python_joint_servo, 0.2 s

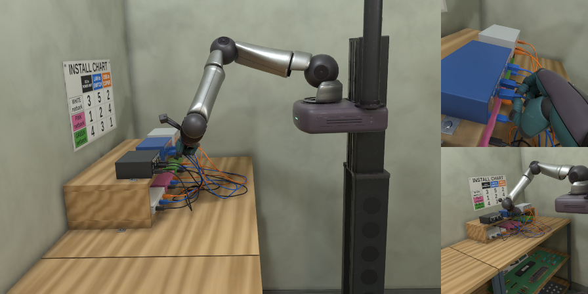R joints 11 76 49 92 73 -98 5, 581 24 136, 46 -25 -85, -13 -97 21, 0, tips 17 47 99, 19 54 110, 6 44 66, -10 42 60, -22 40 54. Torso joints 848. Base. Camera 341 1432 496, 5 -97 -22, -100 -4 -5
arm.servo_j([0.198, 1.326, 0.862, 1.611, 1.281, -1.704, 0.082])
arm.gripper.move(0.000)
arm.move_thumb(0.017, 0.047, 0.099)
arm.move_index(0.019, 0.054, 0.110)
arm.move_middle(0.006, 0.044, 0.066)
arm.move_ring(-0.010, 0.042, 0.060)
arm.move_little(-0.022, 0.040, 0.054)
torso.move(0.848)
base.move(0.000, 0.000, 0.000)

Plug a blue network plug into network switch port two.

arm.servo_j([0.212, 1.313, 0.864, 1.635, 1.275, -1.695, 0.079])
arm.gripper.move(0.009)
arm.move_thumb(0.017, 0.030, 0.107)
arm.move_index(0.017, 0.065, 0.107)
arm.move_middle(0.006, 0.044, 0.072)
arm.move_ring(-0.010, 0.041, 0.062)
arm.move_little(-0.022, 0.040, 0.056)
